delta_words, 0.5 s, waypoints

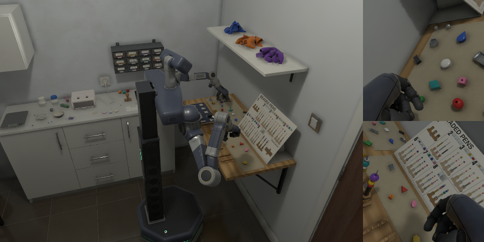R 277 995 1256, 0 100 0, 70 0 72, 13, tips 17 27 106, 18 66 108, 6 43 74, -10 40 66, -21 39 59. L 334 1144 1933, 0 100 -2, -93 0 38, 12, tips 18 -28 106, 17 -67 108, 7 -44 74, -10 -40 66, -22 -39 60. Base. Camera 2062, 0 57 82, 100 0 0

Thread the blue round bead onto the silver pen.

R right 0 tipaway 0 close 1t500500500i500500500m500500500r500500500l500500500 L right 4 down 26 away 22 tipaway 1 cw 2t500499500m500500500r500500500l500500500
